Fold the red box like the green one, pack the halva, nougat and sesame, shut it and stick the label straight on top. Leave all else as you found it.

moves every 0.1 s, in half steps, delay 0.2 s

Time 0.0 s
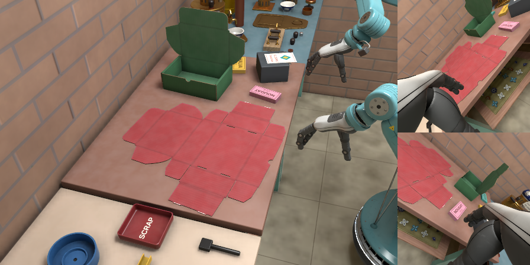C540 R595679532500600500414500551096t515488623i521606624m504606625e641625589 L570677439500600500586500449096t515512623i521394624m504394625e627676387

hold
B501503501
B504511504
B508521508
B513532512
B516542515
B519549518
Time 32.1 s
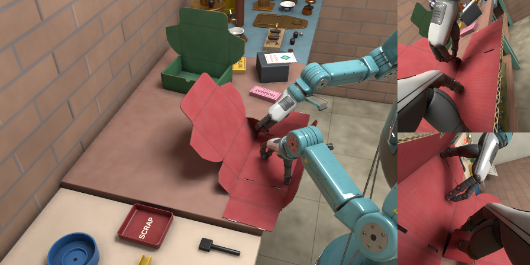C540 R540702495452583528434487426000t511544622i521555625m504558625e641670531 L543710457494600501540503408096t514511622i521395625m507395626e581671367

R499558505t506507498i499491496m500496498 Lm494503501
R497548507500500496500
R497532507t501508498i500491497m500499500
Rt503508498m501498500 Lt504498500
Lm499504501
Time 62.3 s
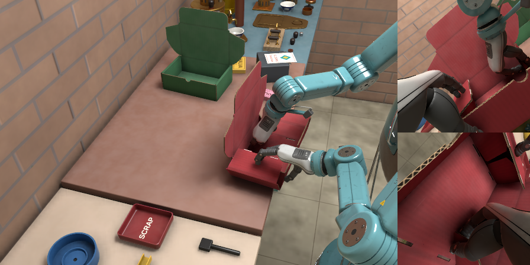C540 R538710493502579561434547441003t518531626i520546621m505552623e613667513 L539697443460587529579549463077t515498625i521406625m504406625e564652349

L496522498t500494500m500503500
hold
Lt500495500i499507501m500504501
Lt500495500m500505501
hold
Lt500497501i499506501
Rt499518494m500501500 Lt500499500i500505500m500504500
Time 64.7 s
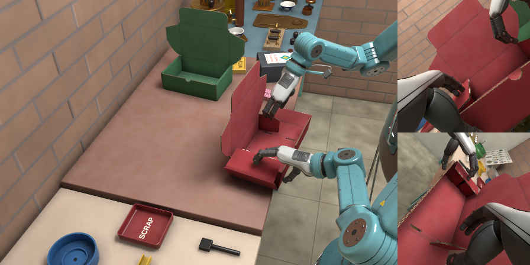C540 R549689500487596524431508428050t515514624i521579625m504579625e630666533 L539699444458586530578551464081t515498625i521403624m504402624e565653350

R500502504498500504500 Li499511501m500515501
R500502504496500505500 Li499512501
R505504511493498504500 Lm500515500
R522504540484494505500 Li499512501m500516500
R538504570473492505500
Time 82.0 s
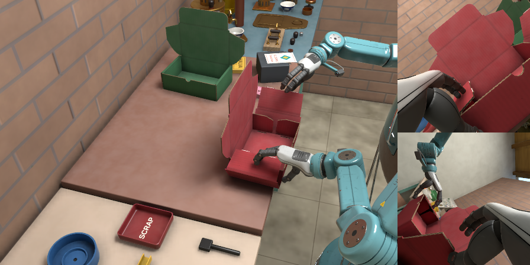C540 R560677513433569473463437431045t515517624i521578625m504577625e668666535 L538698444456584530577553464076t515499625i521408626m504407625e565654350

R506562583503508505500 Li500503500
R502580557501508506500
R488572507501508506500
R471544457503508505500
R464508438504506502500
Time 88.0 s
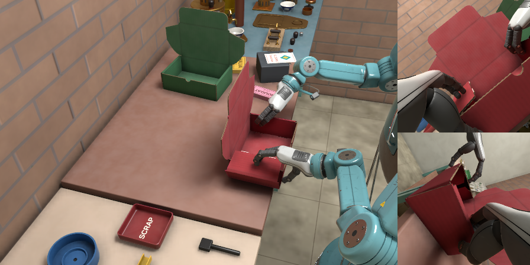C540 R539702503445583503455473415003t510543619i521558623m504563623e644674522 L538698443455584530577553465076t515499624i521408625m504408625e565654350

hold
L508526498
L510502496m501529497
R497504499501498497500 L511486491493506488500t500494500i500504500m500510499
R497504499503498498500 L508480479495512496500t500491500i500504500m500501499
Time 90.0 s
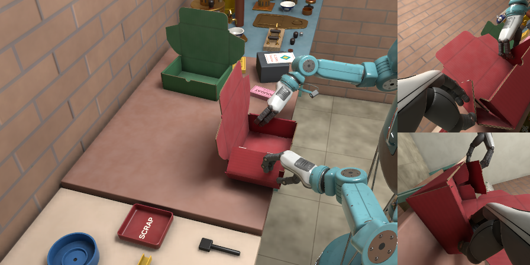C540 R539702502448585509455481413003t510542620i520558624m504562624e642674522 L538691432457582537559557443026t516471623i521432625m504429625e567638332

R503504501t505517493i499489496 L498502497504502510500t500506500i500492500
R503506501i499490496 L498502497503502512500i500499500m500498500
R503506501502498499500t506523490i499484494m500488496 L495500491503506512500i500502500
R502506499504498495500t506526487i499482493m500487495 L485498476500518516500
R500506500507498493500t507529484i499479491m501485494 L476500461497526518500
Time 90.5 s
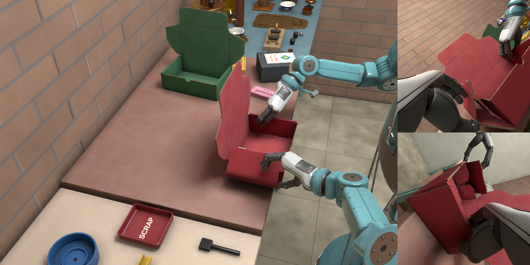C540 R539701502448585509455481413004t510542621i521559624m504562624e643674522 L537691431453579539555561444046t515483624i521420626m504423625e568638331

R500506500509500495500 L473500456497530518500i500501500
R500506500509500495500 L469500465497532518500
R502508499509498495500m499487494 L463502482494532518500
R502508499509498495500 L460504503494532518500
R500508500509498495500 L462504518495530519500
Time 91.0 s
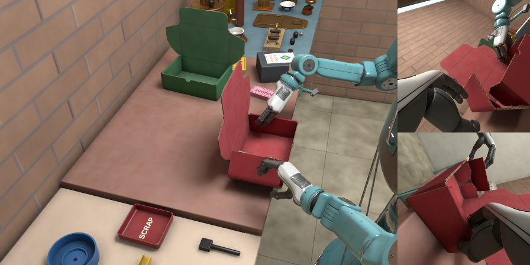C540 R539701502450585512455486412003t511542621i523558624m506561625e641674523 L533690424450572548535567435046t515484624i521422625m504423625e570630325

R500508500509500495500 L465504526495530519500
R500508500509500495500 L468502531495532519500
R499508498509498492500 L466502533497532518500
R500508500509498492500t506531482 L466502533497532518500
R500508500509498495500 L472502527495526515500
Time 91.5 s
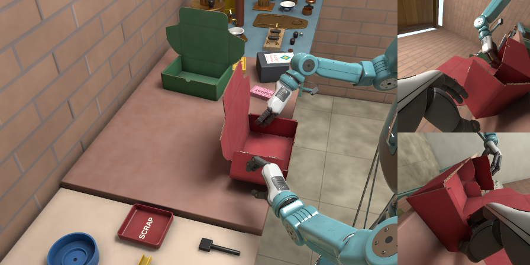C540 R539701502452586518455494411003t510541621i523557624m504561624e640673523 L522691428454566559500567426046t515484624i521423625m504423625e564630330

L484500517496516509500
hold
R502508499501500497500
hold
hold
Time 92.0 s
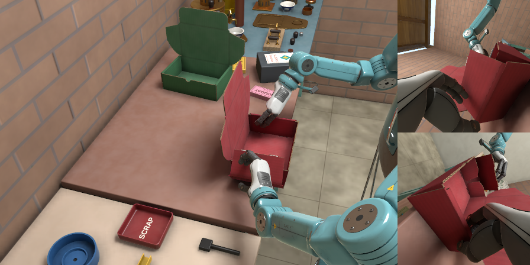C540 R539701502454586522456499410003t511541621i523558624m504560624e638673523 L517691433459563566479564426046t515484624i521423625m504423625e556629337

hold
hold
L502500499
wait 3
L512504530500496500500
L524506563500494500500
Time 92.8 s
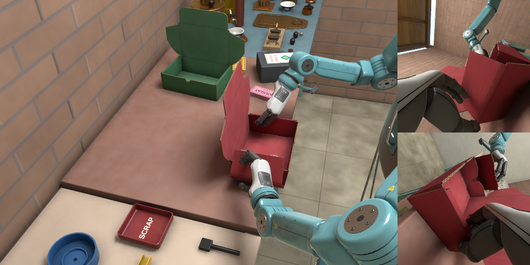C540 R539701502454586522456499410003t510541621i523558624m504560624e638673523 L517691433459563566479564426046t515484624i521423625m504423625e556629337

L531506582499492498500e499544529
L528506577497492499500
L513508555486494504500
L495508531473496509500
L492506514471498511500
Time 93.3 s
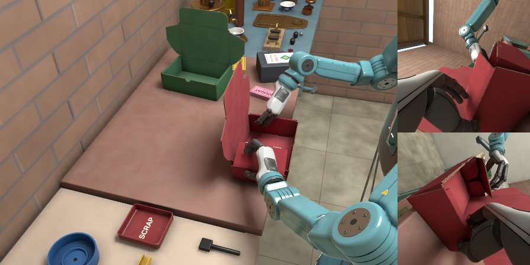C540 R539701502454586522456499410003t510541621i523557624m504560624e638673523 L523692447456563563484564425046t515484624i521423625m504423625e557637342

L500504512477500509500
Rt505532481m501488495 L503506505481500507500
L501508502481500507500
L498510504475498508500
L497512507467498511500t500497500i500503500m500503500
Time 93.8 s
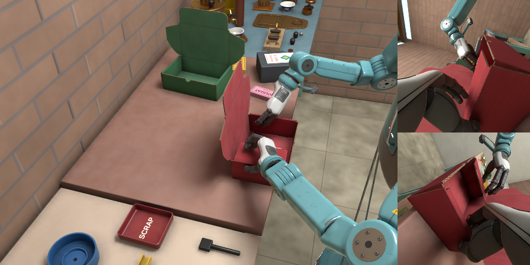C540 R539701502455586522456499410003t510541621i523558624m504560624e638673523 L523693452450571550481547414046t515484624i521423626m504423625e567651343

L498514504464498510500t501490499i500507499m500504499
L498516501465498507500t502478495i499514497m500507498
L498520501464500503500t502479495i499514497m500506498e496516535
L498524501466500498500t502481495i500514497m500507498
L496532505465502493500t503483496i500513497m500506499
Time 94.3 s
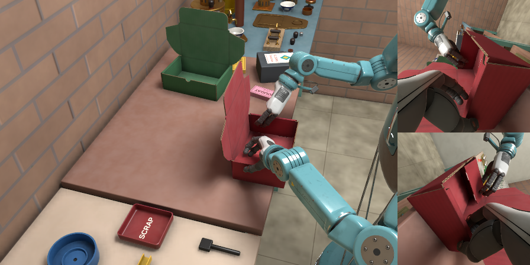C540 R539701502455586522456499410003t510541621i523558624m504560624e638673523 L522697451443578528479519404035t515477624i521427625m504427624e572660350

Ri497479490m501489496 L493540507468504489500t504484496i500513497
L495540508472504489500t504483496i500510498m500504500
Rt506533480i498481491 L500534504476502491500t505481495m500504500
R498506497i501483492m500490496 L503534501t504479493i500508498m500505499
Ri503484494 L502530496492500495500t505477492i500510497m500505499
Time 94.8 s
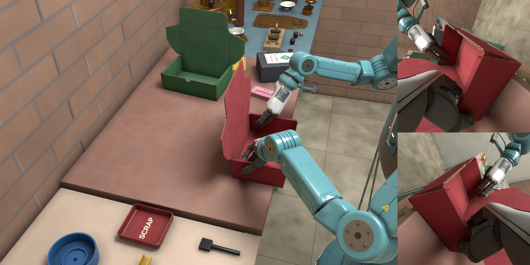C540 R539701503455586522455500410003t509541621i518558624m505560624e638673523 L520702451446584506478493403016t513469622i520440622m504436623e567661360

L501530495t505475491i500511497
L501530495497502495500i500512497
Ri501482492 L499530491503502493500t506474490m500503499
L498528489509502492500t506473490i500513496
L499528487514502492500
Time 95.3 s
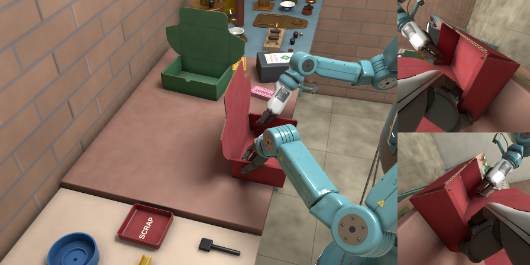C540 R540702503455586522455499410003t508541621i519558625m505560625e638673523 L521702451447585501478488403015t512469623i520440623m504439623e565660362

L497526488516500492500t507473489i500514495m500504499
L497526488516500492500t507472489i500515494m500505498
L497524488516500492500
L498522489516502492500t508473488i500517493
L499522491516502492500t508472487i500519493m501510497
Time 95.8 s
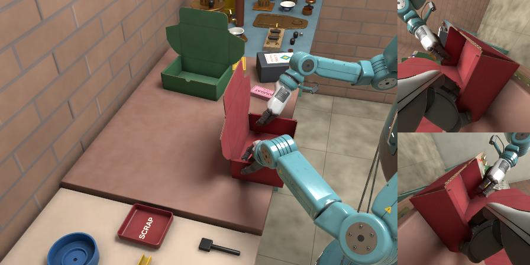C540 R540702503455587522456499410003t508541621i518558624m505560625e638673523 L520702450451586514477503403011t511465621i520439623m504439623e568660357

L501518495516500492500t508474488i500519493
L502516496517500494500t508475488i500519492m500511496
L501516497
hold
hold
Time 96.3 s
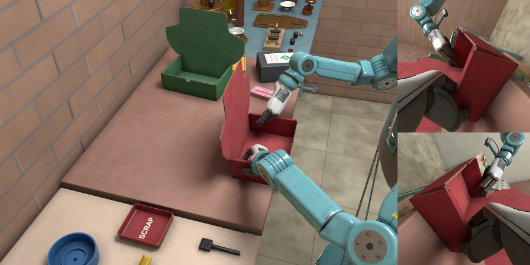C540 R539702503455587522456500410003t508541621i518558624m505560625e638673523 L520703449454585528478519404003t511458620i522442623m504439624e569658351

R514504492502498499500 L518512496488502500500
R532502487502496499500 L534506491476502503500
R543500486500494500500 L543504490470502504500t509475487i495519491m501512494
R539500488500494500500 L540500492472502503500
R524500493 L525500494482502502500
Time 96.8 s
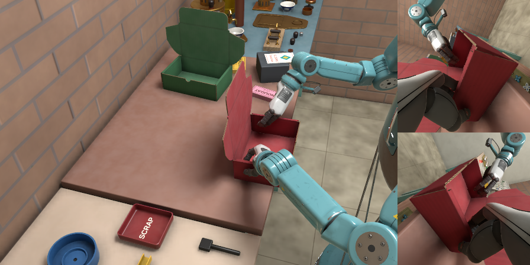C540 R542702502455586522457500410003t508541621i518558624m505560625e641673523 L523702448453585523477514404003t511459620i525443623m504439624e570659351

hold
L500502500498500501500t508476488i499518491m501509496
Lt507482492i499514494m500507497
Lt507483494i499513495m500506498
Lt507483493
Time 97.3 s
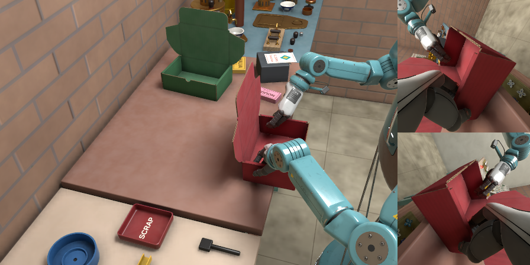C540 R548701500454586520459499409003t508542621i517559624m505561625e645674524 L528702446452587512476501403003t512459620i521442624m504440623e571659352

Lt507480491i499514494m501507497 B501499500
Lt508477489i499517493m501508497 B510496500
Lt508474487i499519491m500510496 B524491500
Lt508475488i500518492m500509496 B538485500
Lt507482492i502513495m500506497 B547482500
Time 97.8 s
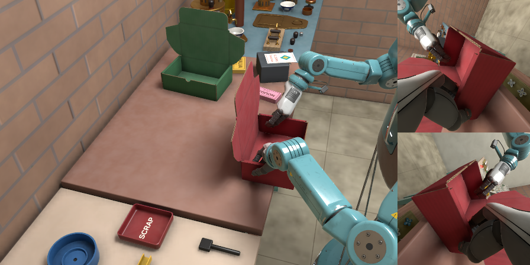C540 R547701501454586520459499409003t508542621i517559624m505561625e644673525 L527702447451587512476500403004t512460621i520442624m505440624e570659353

Lt508479490i503514494m501507497 B548481500
Lt508475488i500517492m500508496 B542483500
Lt508472485i500520490m500509495 B531488501
B516494501
Lt509470484i502522490m501512495
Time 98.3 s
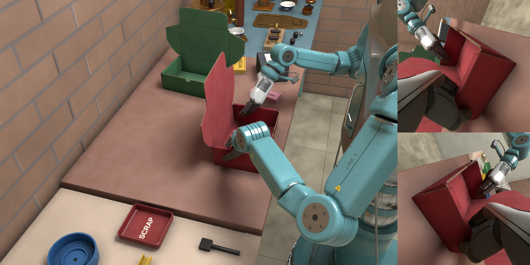C540 R528702517454587520459499409003t508542621i517559624m505561625e626673541 L508702463452587512476500403004t512460621i519442624m505440624e551659369

Li503521491
hold
hold
Lt506469484i497522489
hold
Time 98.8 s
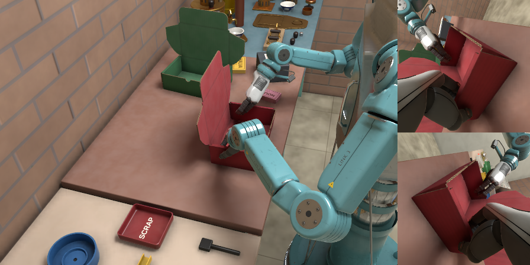C540 R525702519454586520459499409003t508542621i517559624m505561625e622673544 L505702466451587512476500403003t514460621i523443624m505441624e548659371

R500500500
hold
hold
R502510499506500513500t507530483i502483494 L502510499504500514500t508472486i501520491m500510496
R502522496511498526500t505524488i503488496m500492497 L503520501508502528500t507478491i501515494m499508497
R506530494514498531500t505516493i503493498m500495498 L507528500506502534500t506485495i501511496m499505498
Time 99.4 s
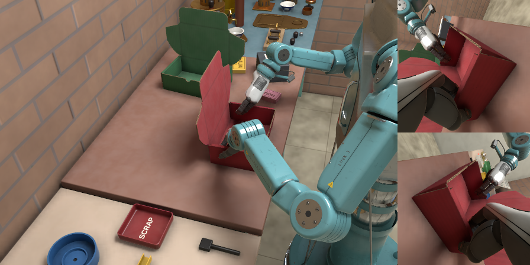C540 R525701519454586520459499409003t508542621i517559624m505561625e622673544 L505702466452587512476500403003t512460622i519443624m505441624e548659371

R506538494516498530500t505511496i501495499m500497499 L507536500506502534500t505490497i500507498m500504499
R504542495518498529500t509506499i500493497m499496498 L506542499506502534500t505492498i500505499m500503499
R504542495516498526500t510504500i500494498m499497499 L506542499505502532500t505493498i500503499m500501499
R502530496510498517500t509504500i500496498m499498499 L504528500503502520500t505494499i500502499
R504520500t507504500i500498500m500499500 Lt505495499
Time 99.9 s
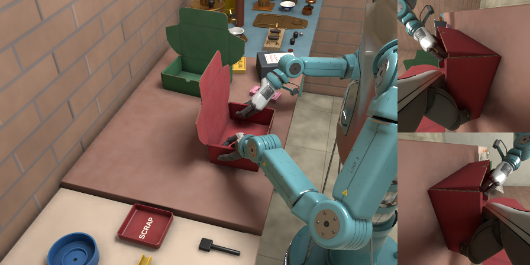C540 R524704519435570528459498409004t505540621i520559625m505560625e634674541 L505704466432570519475501403004t511463623i521444624m504442624e559664369

Ri500499500 Lt504495499i500501500m500500501
Rt505504499 Lt504495499
Rt504505499m500499500 Lt504496499i500500501
hold
hold
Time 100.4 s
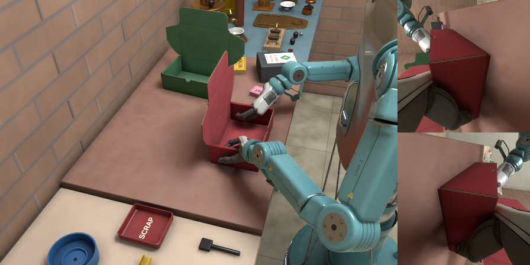C540 R524706519429563531460499408007t512537623i521557624m504559624e636674540 L505706466425563520474500403006t512464623i521444624m504442624e562666369

Lt503494499i500502499m500501500
R501518502505498504500t503508498i500496499m500498500 Lt502496499
R501518502510494501500t504518493i500490496m500495498 L501510497t501499500i500501500
R503520501516490500500t506528487i499483493m500491496 L501504497t500501500i500499501m500499500
R503520501518488498500t506528487 L500500500t500502500i500498500m500498500
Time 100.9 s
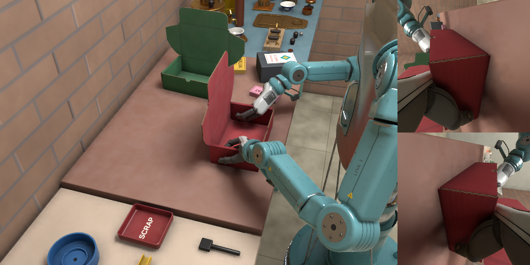C540 R524706519429563531460500408006t513537623i521557624m504559625e636674540 L505706466426564520474500403007t512465624i521444624m504442625e561666369

R503522501518488498500 L500494500t500502500i500497500m500497500
Rt506528487 L498490501t500503500i500497500m500497500
L502482499503500501500t501506500i500492500m500493500
Ri500483492 L516464492509498488500t502507500i500491500m500492500
R501520502505498504500 L531444486512496474500t502506500
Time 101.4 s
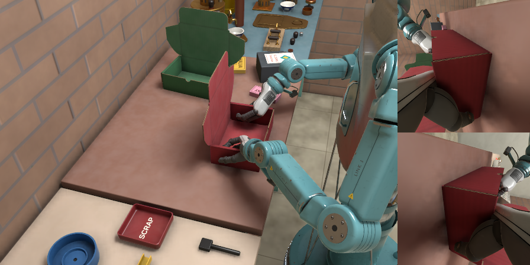C540 R524706519429563532467510406004t513538623i520556624m503556624e633674543 L506705466425563520474500404011t512467624i521441625m504440625e562666368

L538434482514496466500
L531436478516498465500
L511444465516498465500i500499500
L490454450516496465500t501501500
L471468441517496466500
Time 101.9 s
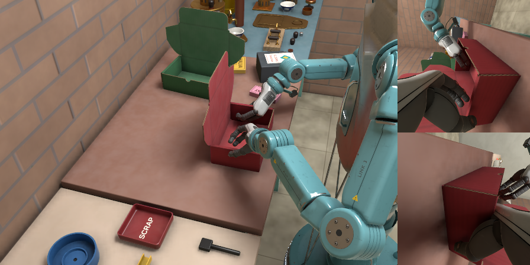C540 R524706519429562532467511406004t514537623i521556624m503556624e633674543 L513692462439575526478515404028t514475624i521431625m504431625e560659360

L459478441519496470500e473412444
L454484444522496475500e480422456
L458486451521494480500e497448469
Re509502495 L456488459522494482500e512486485
L444488473527494483500
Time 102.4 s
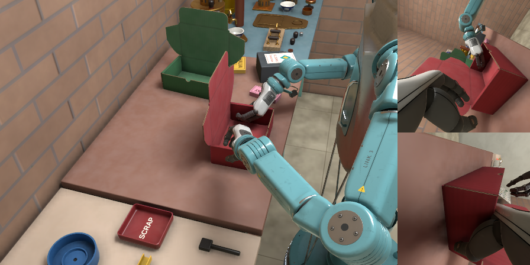C540 R524706519429562532467511406004t514537623i521556624m503556624e633674543 L508684449460584537487535407029t515475624i521431625m504431625e553639346

L430486489533492485500
L426486505537492487500
L427490519536492490500
L427492526536490490500
L436492534535490488500
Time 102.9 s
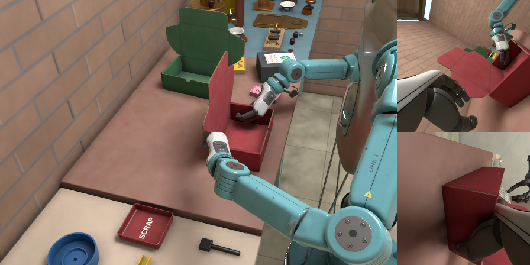C540 R524706519429562532467511406004t514537623i521556624m503556624e633674542 L493680443469577555499558419029t515475624i521431625m504431625e556646349

L466496549535490488500
L497500560534490491500e515550559
L524504565534490491500
L544504546529492489500
L567502502
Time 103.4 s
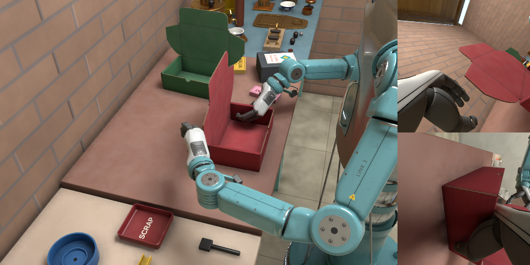C540 R524706519429562532467511406004t514537623i521556624m503556624e633674542 L481677454471559575512580442029t515475624i521431625m504431625e555662367

L579502473504498500500
R504522502504498502500 L575504480
L560504506
R502520503 L546500528t500501500i500499500e523502495
L535498549t501496500i500502500m500501500e507504507
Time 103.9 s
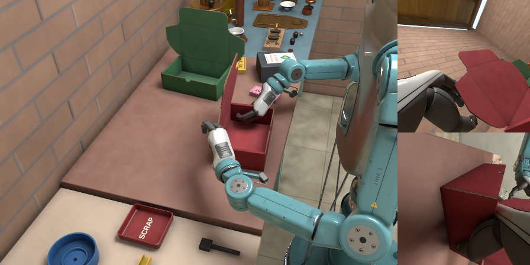C540 R524707518428562532468511406004t513538623i521556624m503556624e633674542 L498678456469550581517587453029t515475624i521430625m504431625e572668366

L526498566t502490499i500506499m500503499e495510522
L516500577t502485497i500509498m500505499e484516535
L507506585t503490498i500505499m500503499e474518546
L495516588t503496500i501500501m501500500e466518556
L479526581t505501501i502498502m500500501
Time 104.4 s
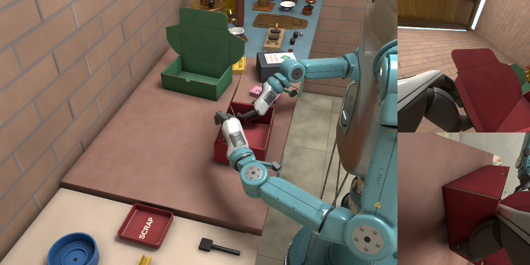C540 R525707520427561532469512406004t514536624i521555624m504555623e634673544 L505676467468550581517587454019t512470623i520437623m504434624e574669369

Ri499488494 L475534569t505504502i502498502m500499501
Rt504538484i499491496 L489534551t505506502i502497502m500497501
L516526530i502496502
L550518505t504508502
L563512480496506498500
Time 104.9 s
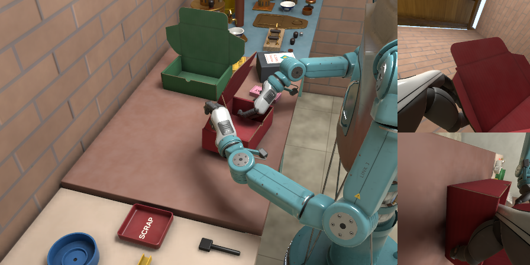C540 R525707522429562534467513406008t514525625i520547620m504550621e634673544 L498676478468548581517588455014t511465622i519437623m504434625e566672379

L546510453t505509502i503495502
Ri500490495 L517510440t505509502e521482454
L491508440t504508502e506482464
Rt506532486 L481502450m500499500e499486475
L488500472
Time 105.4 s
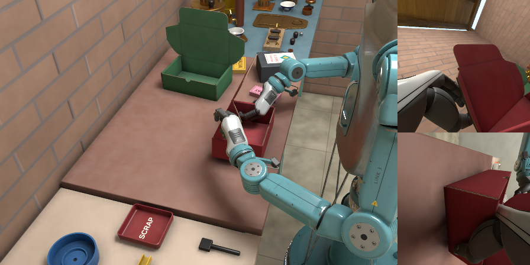C540 R525707519427562529470510405003t513534624i520553623m504552622e634673545 L505677467469550581518587454020t513470623i520436624m504432625e574670369

Lt501502500i500499500
Lt501502500
Lt501503500
hold
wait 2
L497504502
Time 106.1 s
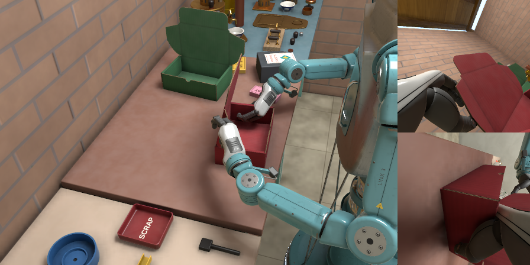C540 R524707518428562531469511405003t512535624i521553623m504554622e633673543 L503677460470550581517587453030t515477624i521431625m504431625e574668366

hold
Lt500500501
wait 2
R500522504 L517510478500492500500t501499500
R500526504 L536518464500486500500
R502528503 L544514492
L533504531500496500500
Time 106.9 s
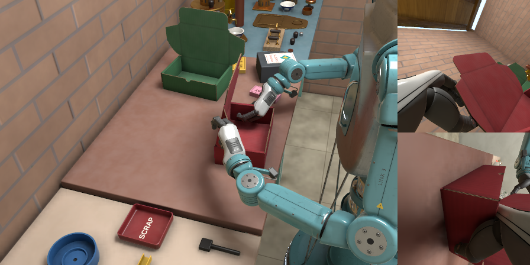C540 R524707518428562531469511406003t512535624i521553623m504553622e633674543 L503678459468550581518587453030t515476625i521431625m504431625e576668365

L519500535t500500499i501500500
hold
Li501497501
hold
Li501496501
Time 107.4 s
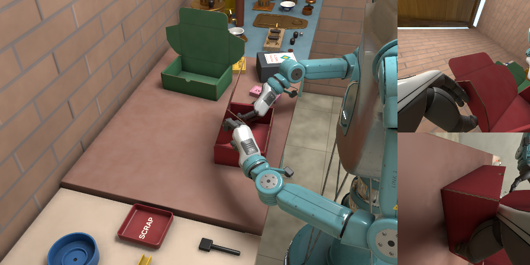C540 R524707518428562531469511406003t512535624i521553623m504553622e633674543 L511679460464550579520587455029t516476624i521433625m504431625e585669366

L499500505
L500500507i501496501
L500500523e488502503
L503498547i501496501e478506514
L496496570
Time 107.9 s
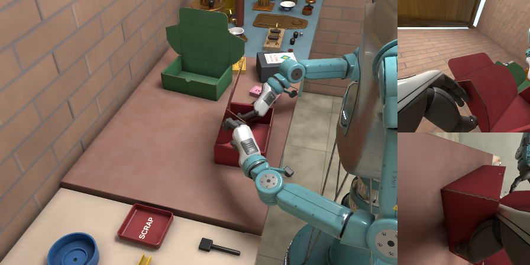C540 R524707518428562531469511406003t512535624i521553623m504553622e633673543 L511679460464550579520587455029t516476624i521432625m504431625e585669366

L488496584
L467500576i501496500
L445508559i500499500
L449508536i499502500m500497501
L473506517i499503500
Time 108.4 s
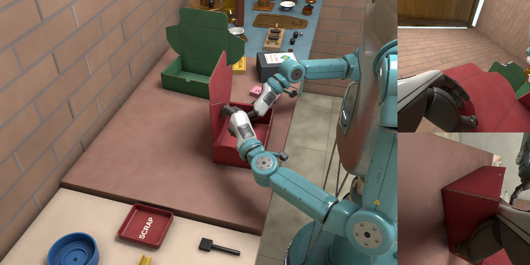C540 R524707519428562532468511406004t512534624i521553623m504553622e633674543 L510678474464550579520587455030t516476624i522429626m504433625e577672375

L511500491499500498500
L542494469m499497501e532490457
L542492442m499497501e542484442
L516492420e539480441
L491496416e525480452
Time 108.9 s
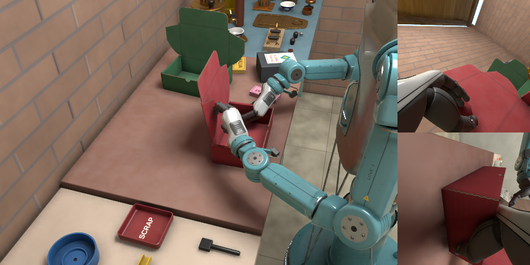C540 R524707519429562532467512406004t512534624i521553623m504553622e633674542 L507679478465550579520587454030t516476624i521431626m504431625e574673376

L477498425m500501500
L480500451
L487502480
hold
L497500502
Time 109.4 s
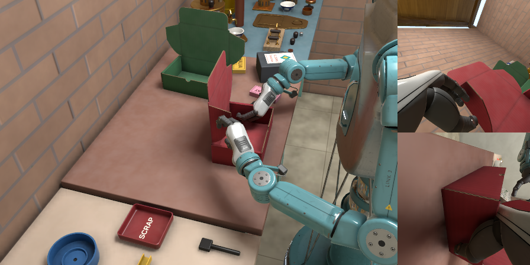C540 R524707519429562532467512406004t512534624i521553623m504553622e633674542 L507677460465550579520587454031t516476624i521431626m504429626e580668365

hold
hold
R504518502t506527489i499489495 L513502494489508509500t500502501i500498500m501499500
R504510502t502512496i499495498m500499499 L529502489480518517500t500503501i500497500m501498500
R503502501t500499500i501500500m500501500 L538502486475522520500
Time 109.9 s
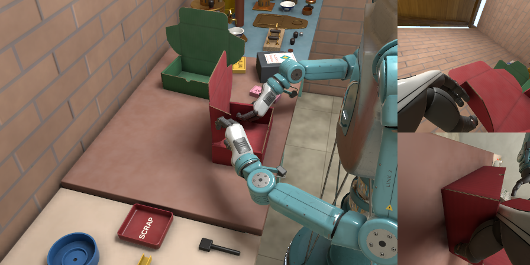C540 R524707519428562532468511406004t511534624i521553623m504553622e633674542 L506677459465550579520587454030t516476624i521431626m504430626e580668365

R501494502t500499500i500501500 L538500486473522521500t500501500
R501486502t500499500i500502500m500502500 L539500488473522521500e473452448
R502478499499500503500t500499499i500502500m500503500 L539502488473522521500e471450452
R514464496488504496500t500496499i500505500m500505500 L540506489473520521500e472452458
R527452495478506490500t502490500i500514502m500512502 L537510496474518523500e470454467
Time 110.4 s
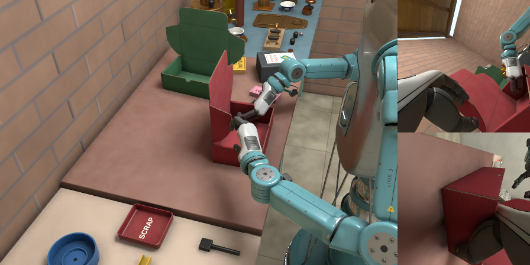C540 R525706519428562532468512406008t512532624i521555623m504554622e634674543 L514678456468559574499578437035t515479625i521428626m505428626e575659353

R535444495473508486500t503486501i500519502m500517503 L529518508472516524500e457460479
R533444496473508486500t503486501i500518502m500518503 L519526519471512525500e443464491
R529452506474508488500 L508528525471506522500e439470500
R524460516477508489500t501496500m500506500e510492513 L506524525476502522500
R519468531477508489500e508490521 L501524525479500522500
